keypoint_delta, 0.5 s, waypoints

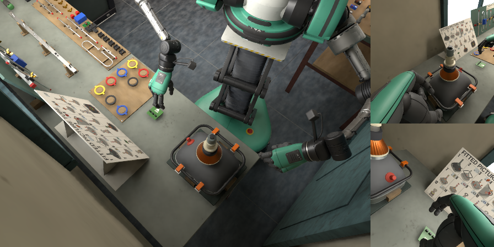R -83 998 605, 8 100 -3, -52 2 -85, 59, tips 15 10 124, 24 83 125, 6 84 126, -10 40 66, -22 39 59. L 270 886 337, -21 88 43, 89 -1 45, 21, tips 15 -21 125, 15 -72 125, 6 -43 74, -10 -40 66, -21 -39 60. Base. Camera 1152, 0 90 44, 100 0 0

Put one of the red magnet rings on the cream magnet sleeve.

R402565601479500509530498499t500500500i500500500m500500500r500500499l500500500 L500501500505500503497501499t500500500i500500500m500500499r500500500l500500500 B500500500
